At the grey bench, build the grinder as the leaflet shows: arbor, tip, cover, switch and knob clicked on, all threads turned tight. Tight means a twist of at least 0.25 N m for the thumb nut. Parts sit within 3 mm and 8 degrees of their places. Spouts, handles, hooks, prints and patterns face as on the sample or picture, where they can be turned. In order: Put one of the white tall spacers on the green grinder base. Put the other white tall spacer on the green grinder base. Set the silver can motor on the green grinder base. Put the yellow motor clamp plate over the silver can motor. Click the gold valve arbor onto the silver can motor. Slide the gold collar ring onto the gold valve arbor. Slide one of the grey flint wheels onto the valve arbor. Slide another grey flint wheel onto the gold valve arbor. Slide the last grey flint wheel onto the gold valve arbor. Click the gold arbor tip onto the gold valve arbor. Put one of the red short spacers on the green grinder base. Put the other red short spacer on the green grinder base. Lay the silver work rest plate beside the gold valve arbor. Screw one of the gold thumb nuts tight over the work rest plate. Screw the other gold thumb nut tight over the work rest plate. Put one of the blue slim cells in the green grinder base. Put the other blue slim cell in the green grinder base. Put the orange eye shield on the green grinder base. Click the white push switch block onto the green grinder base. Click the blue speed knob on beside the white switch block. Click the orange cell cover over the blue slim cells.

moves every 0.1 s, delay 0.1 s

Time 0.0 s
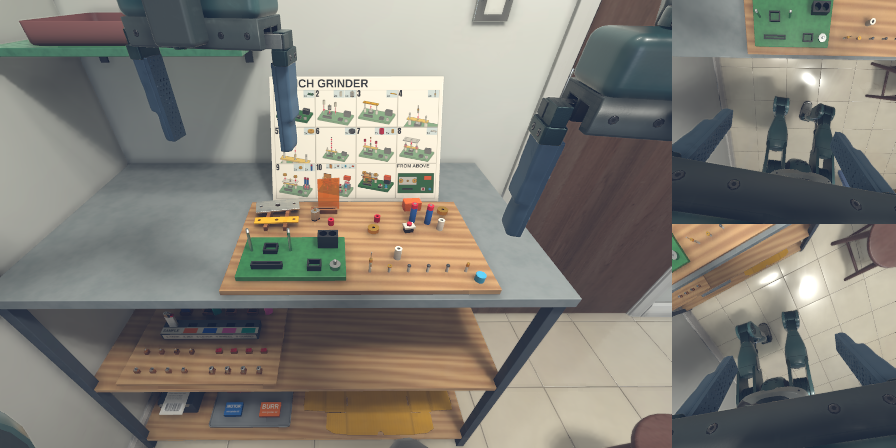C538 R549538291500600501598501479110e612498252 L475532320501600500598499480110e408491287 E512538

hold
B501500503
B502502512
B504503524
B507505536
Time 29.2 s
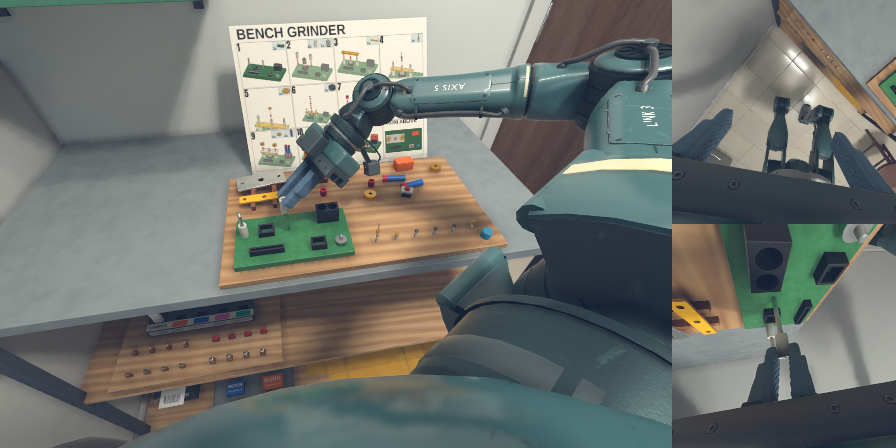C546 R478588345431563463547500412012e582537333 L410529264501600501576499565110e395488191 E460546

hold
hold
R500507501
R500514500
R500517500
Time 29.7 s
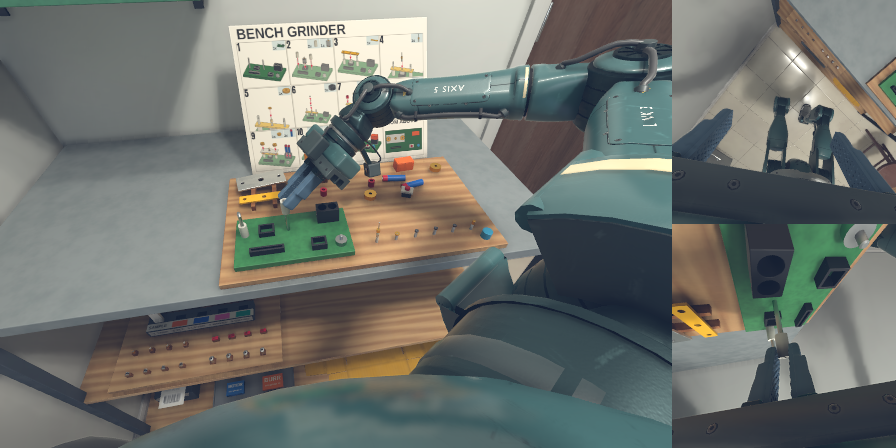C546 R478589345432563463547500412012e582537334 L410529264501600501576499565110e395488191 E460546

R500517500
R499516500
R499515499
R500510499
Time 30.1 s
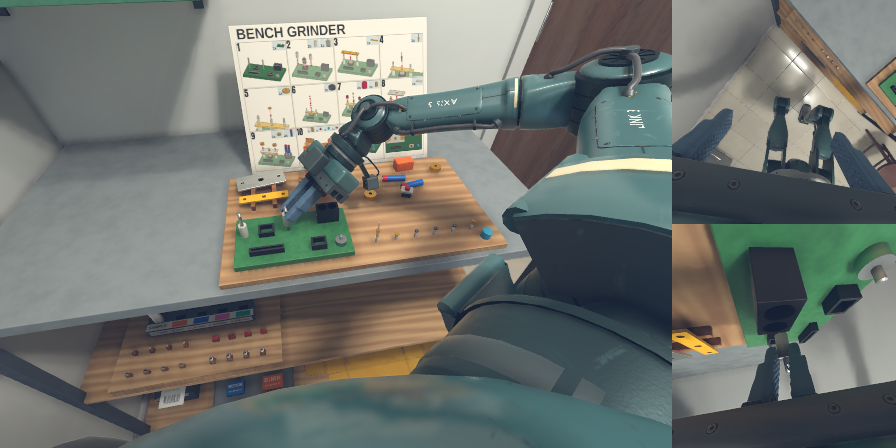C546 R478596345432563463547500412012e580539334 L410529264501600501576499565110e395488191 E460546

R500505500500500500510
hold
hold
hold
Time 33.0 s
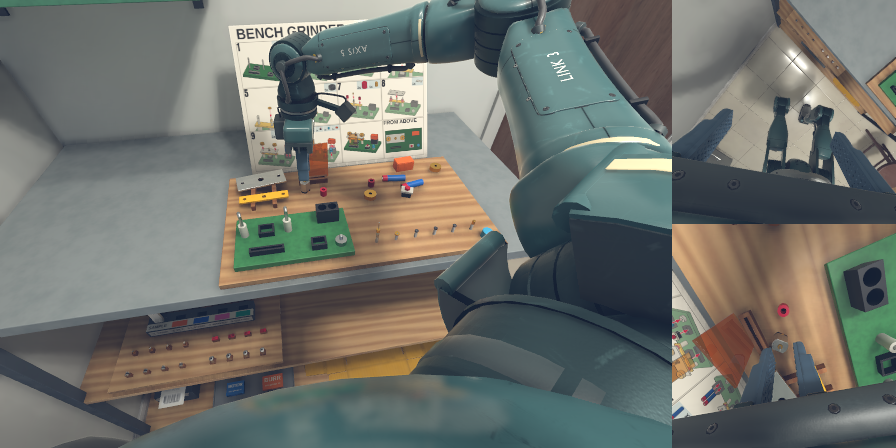C546 R484596376500600500502500400022e549523343 L410529264501600501576499565110e395488191 E460546

hold
hold
R500500500500498500500
R500500500500495500505
R500499500500490500500
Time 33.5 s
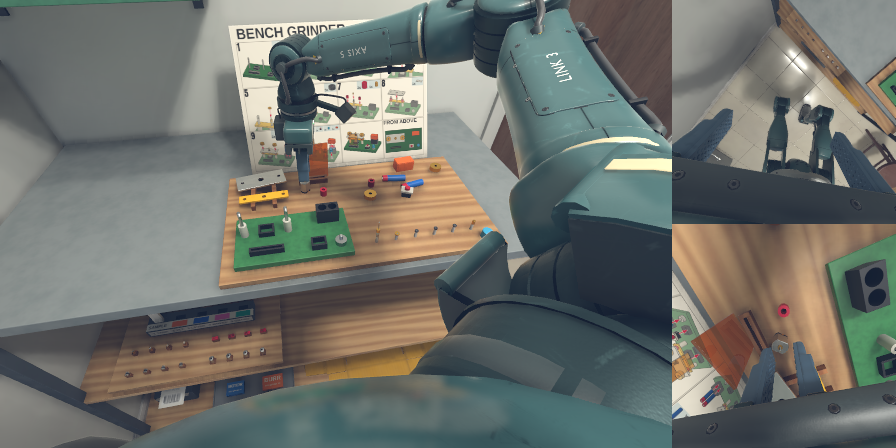C546 R484596376500600500503500400022e549523343 L410529264501600500576499565110e395488191 E460546

R500499500500486500500
R500499500500483500500
R500500501500481500500
R500500501500481500500
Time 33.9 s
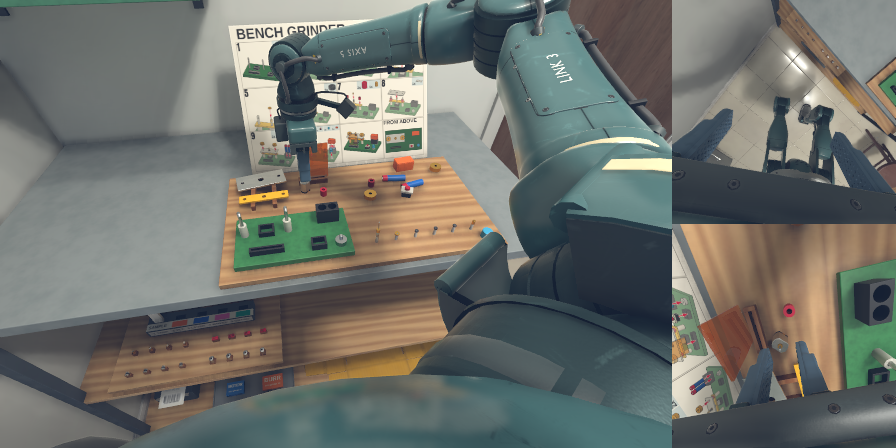C546 R484596376500600500522500403027e549523343 L410529264501600501576499565110e395488191 E460546

R500500501500482500500
R499499501500482500500
R499499501500481500500
R500500501500481501500
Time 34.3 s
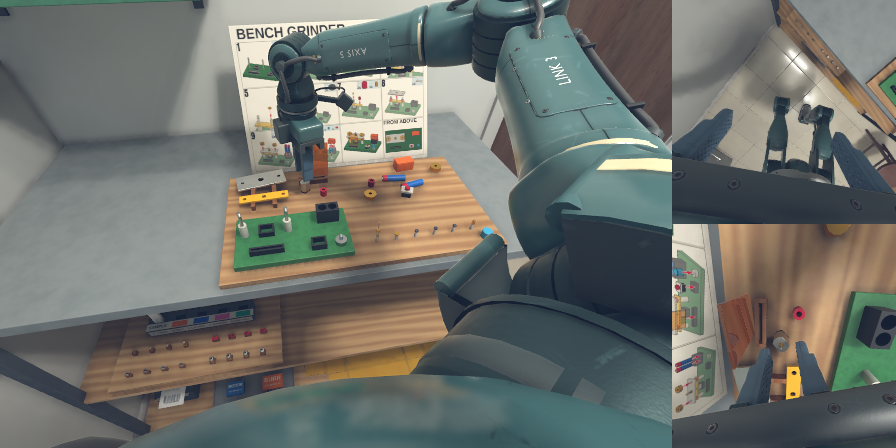C546 R484596377500600500548500413027e549524343 L410529264501600501576499565110e395488191 E460546

R500500501500481501500
R500500501500482500500
R500500501500484500500
R500500501500487500500e498498500
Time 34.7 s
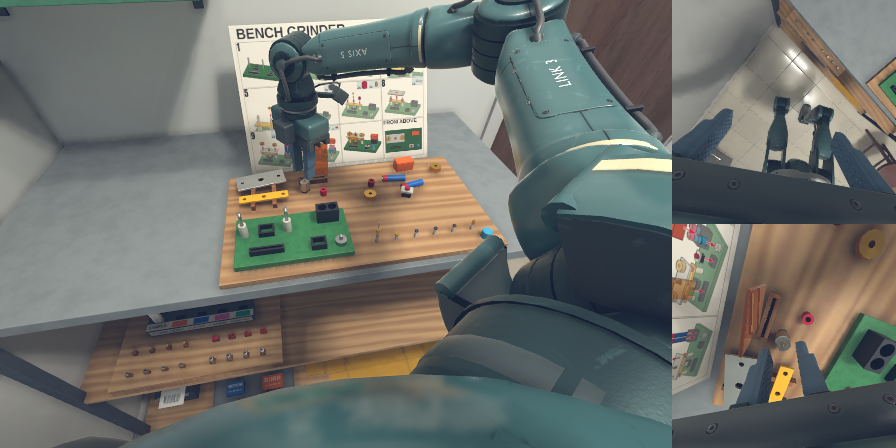C546 R483596377500600500571500430027e549525344 L410529264501600501576499565110e395488191 E460546

R500500501500491500500
R499501500500495500500
R500503500
hold
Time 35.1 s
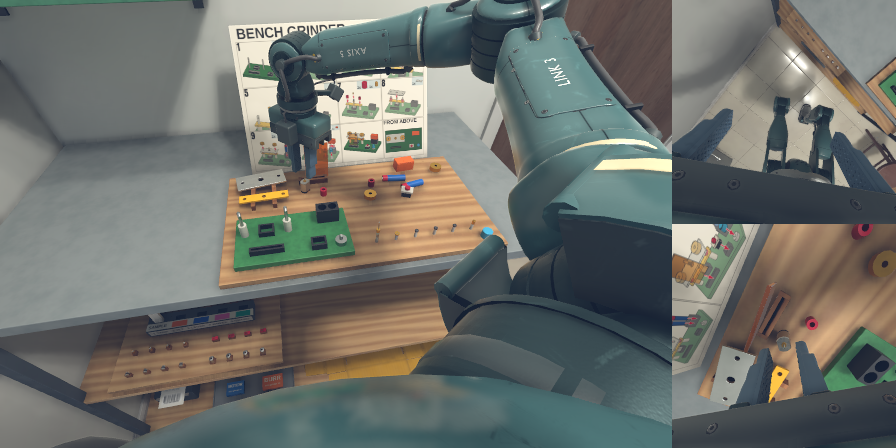C546 R483596377500600500581500441027e549525344 L410529264501600501576499565110e395488191 E460546

hold
hold
R500507500
R500513500501501500500
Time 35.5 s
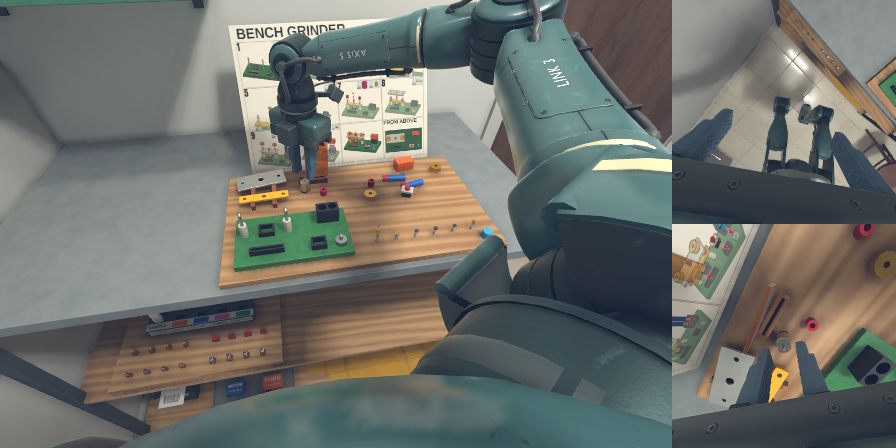C546 R483597377500600500581500441027e549525344 L410529264501600501576499565110e395488191 E460546

R500516500
R500515500500501500500
R500510500
R500505500
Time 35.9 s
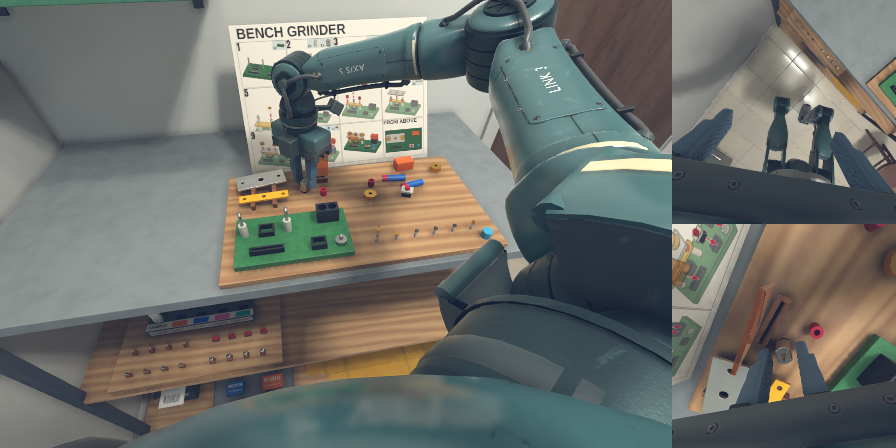C546 R484603377500600501580500440027e548527344 L410529264501600501576499565110e395488191 E460546

hold
hold
R500500500500500500483
hold
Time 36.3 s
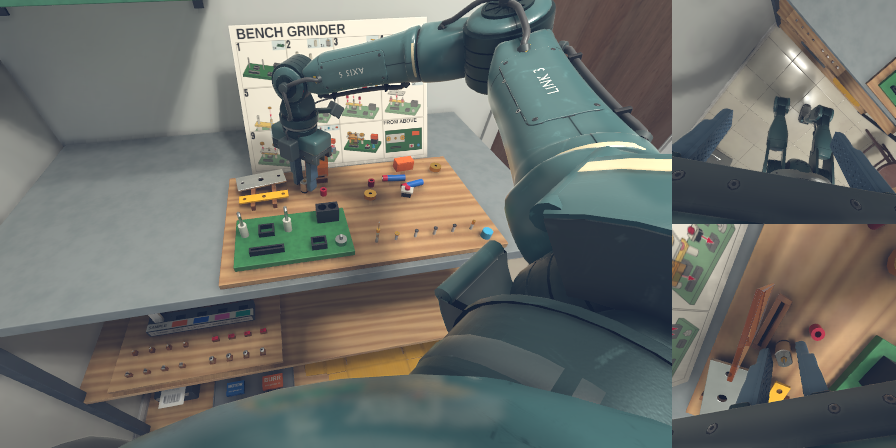C546 R484604377500600501580500440027e548528344 L410529264501600501576499565110e395488191 E460546

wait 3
R500500500500500500495
hold
hold
R500495500
R499491500500501500500
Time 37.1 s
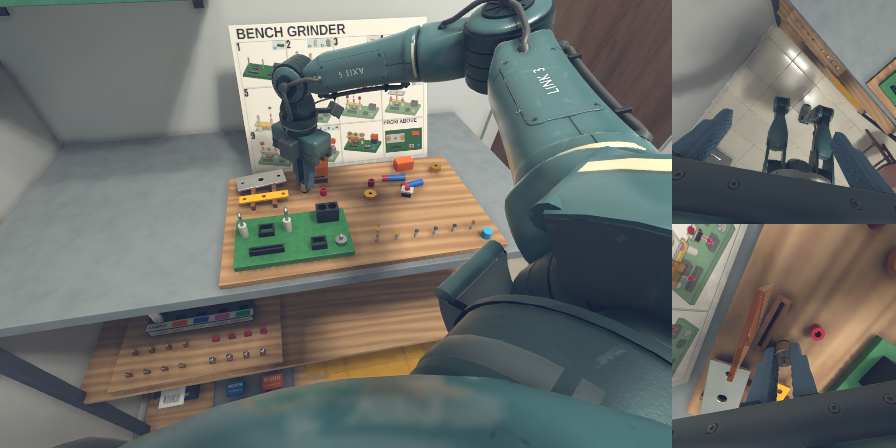C546 R484604377500600501580500440015e548528344 L410529264501600501576499565110e395488191 E460546

R498487497500504500500
R497485493500507500500
R494483486500511500500
R491482478500514500500
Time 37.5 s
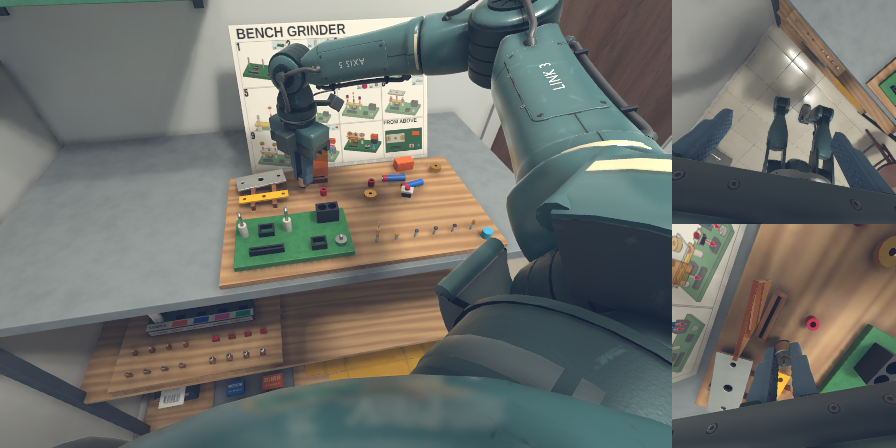C546 R483599376500600501576501435015e549526344 L410529264501600500576499565110e395488191 E460546

R488482473500516500500
R487485470500517500500e496485497
R486488468499518500500
R485491468499518500500
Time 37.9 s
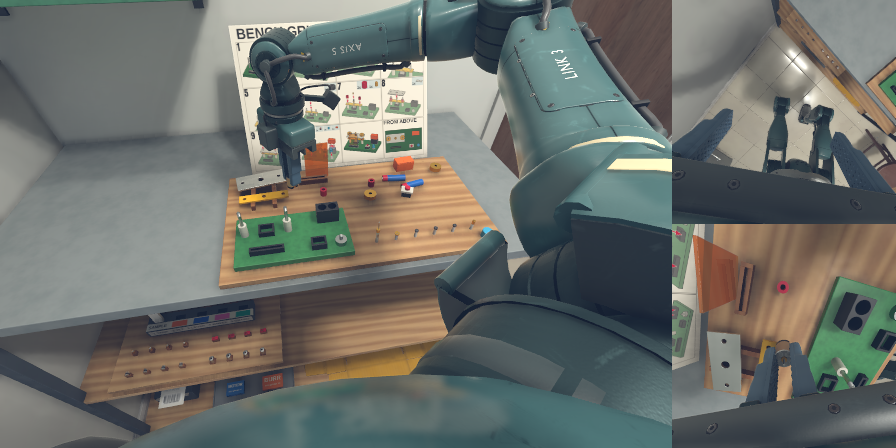C546 R478591365500600501560501420015e549521343 L410529264501600500576499565110e395488191 E460546

R485495468500517500500
R485499468500517500500
R487505470500517500500
R489512475499516500500
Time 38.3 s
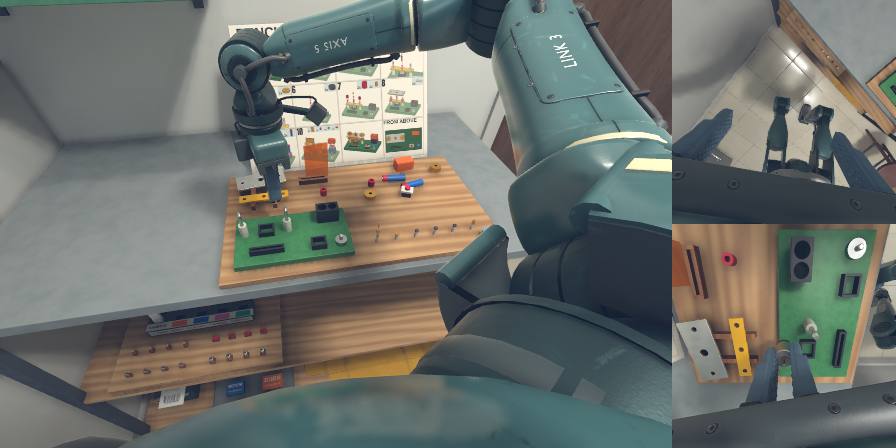C546 R471589351500600501537501407015e544517342 L410529264501600500576499565110e395488191 E460546

R493515484499512500500
R497514493500508500500
R500510498500505500500
R500505499
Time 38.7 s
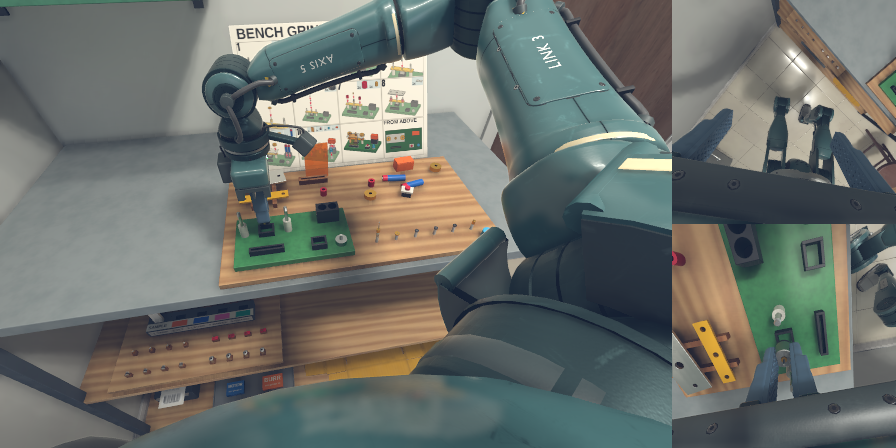C546 R468594344500600501519501402015e540518342 L410529264501600500576499565110e395488191 E460546

R500503500
hold
R500501501
hold
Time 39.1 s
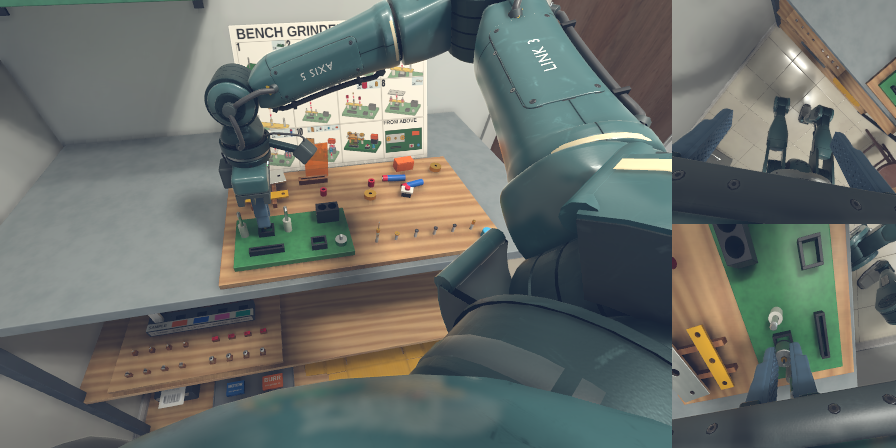C546 R468596343500600501517501401015e540518343 L410529264501600501576499565110e395488191 E460546

R500500500
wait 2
R500501499
R500503499
R500504499
